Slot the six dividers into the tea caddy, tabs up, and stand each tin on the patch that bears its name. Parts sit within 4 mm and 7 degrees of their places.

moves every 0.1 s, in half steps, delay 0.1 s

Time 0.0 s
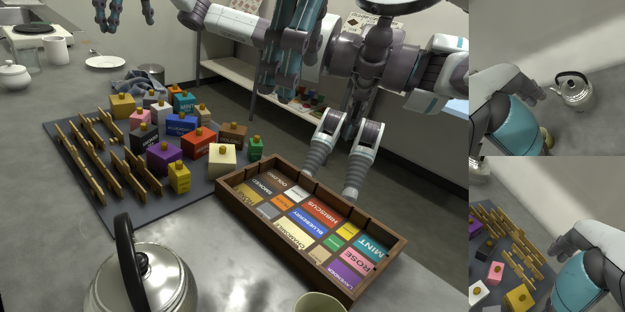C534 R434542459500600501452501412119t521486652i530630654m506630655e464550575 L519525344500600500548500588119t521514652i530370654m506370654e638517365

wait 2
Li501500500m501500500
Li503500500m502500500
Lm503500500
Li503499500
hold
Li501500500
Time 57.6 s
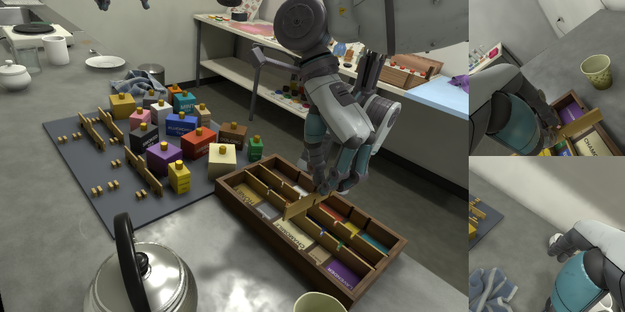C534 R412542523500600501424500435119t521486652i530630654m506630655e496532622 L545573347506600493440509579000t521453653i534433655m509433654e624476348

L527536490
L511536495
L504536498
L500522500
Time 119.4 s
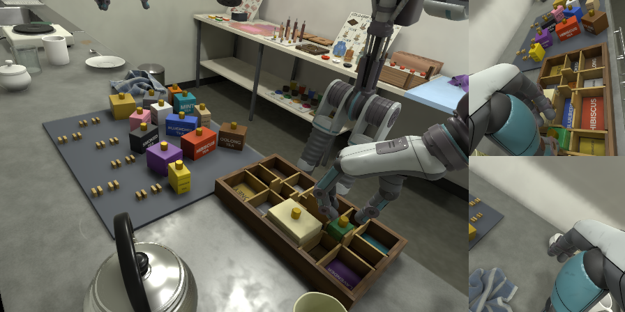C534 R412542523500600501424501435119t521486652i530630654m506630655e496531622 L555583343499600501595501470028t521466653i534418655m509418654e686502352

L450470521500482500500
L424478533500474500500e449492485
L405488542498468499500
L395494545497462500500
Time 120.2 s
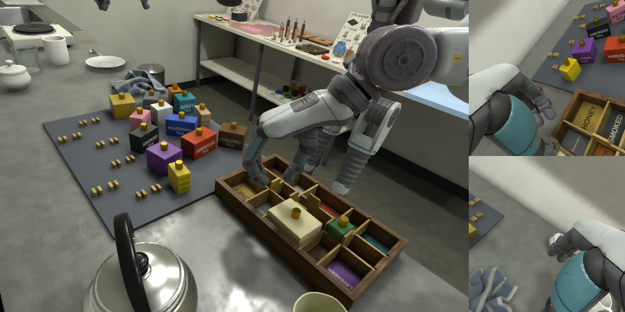C534 R412542523500600501424501435119t521486652i530630654m506630655e496531622 L521577357500600500599500512028t521466653i534418655m509418654e662502347

L401500544497458500500e389520503
L398500545497460500500e381524510
L395502545497460500500e375524515
L396506548497460500500e369522523
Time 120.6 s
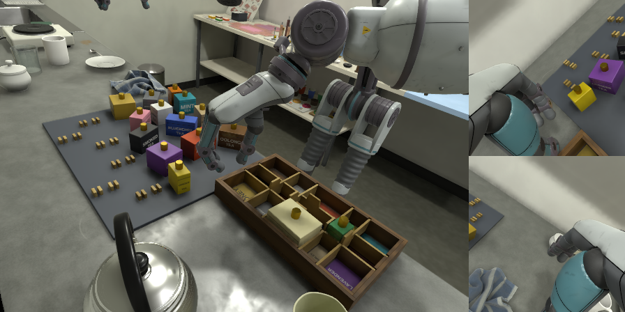C534 R412542523500600501424501436119t521486652i530630654m506630655e496531622 L500577366500600500591500541028t521466653i534418655m509418654e639505347

L400512546497464500500e374522530
L412516540497470500500e388522535
L441522526497480500500e426520527
L471520513499488502500
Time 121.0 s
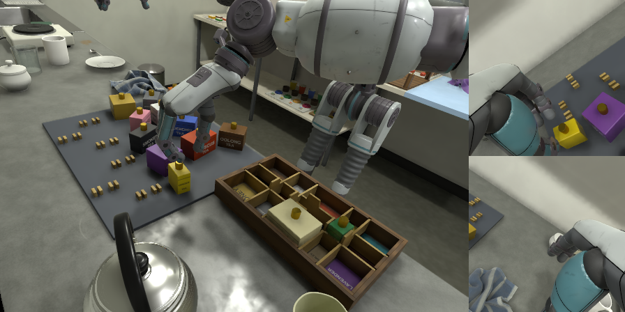C534 R412542523500600501424501436119t521486652i530630654m506630655e496531622 L481579375500600499579500561028t521466653i534418655m509418654e613510352

L492518501
L499516502
hold
hold
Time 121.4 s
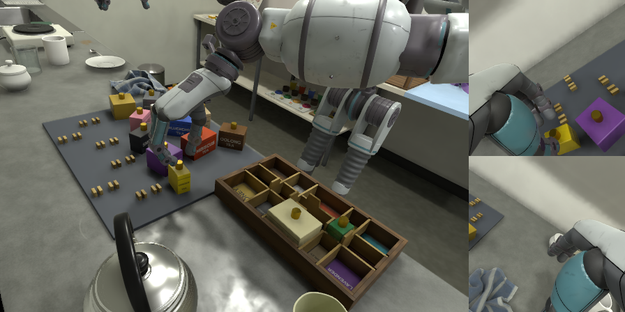C534 R412542523500600501424501435119t521486652i530630654m506630655e496531622 L478583375500600499577501564028t521466653i534418655m509418654e608513354

hold
L501514498t500495500i500504500m500503500
L502528497498500499500t500494500i500506500m500505500
L501530498t500494500
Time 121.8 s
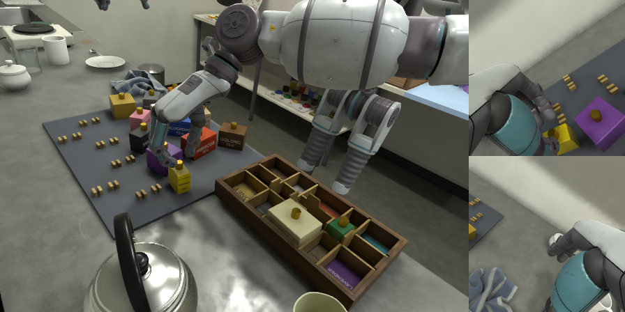C534 R412542523500600501424501435119t521486652i530630654m506630655e496531622 L478585375500600499577501564024t521464653i534419655m509419654e608513355

L500518500t500495500i500506500m500505500
L500510500t500496500i500506500m500505500
Lt500496500i500506500m500505500
Lt500495500i500506500m500505500
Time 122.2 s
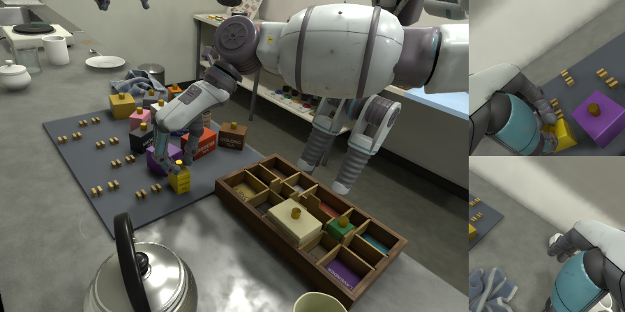C534 R412542523500600501424501435119t521486652i530630654m506630655e496531622 L478588375500600498577501564012t521458653i534427655m509426655e607516355

Lt500500499i499501500m500505500
Lt500501500m500505500
Lt500498499i499503499m500500499
Lt501492499i500505499m500500499
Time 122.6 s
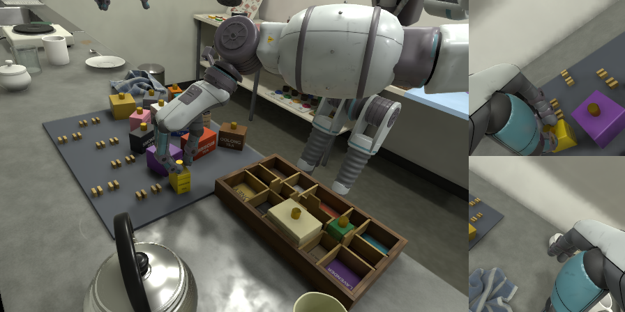C534 R412542523500600501424501435119t521486652i530630654m506630655e496531622 L478588375500600498577501564009t521459654i533428655m509431655e607516355

Lt501489498i500506499m500500499
Lm500502499
Lt501492498m500503499
L500496500i498506498
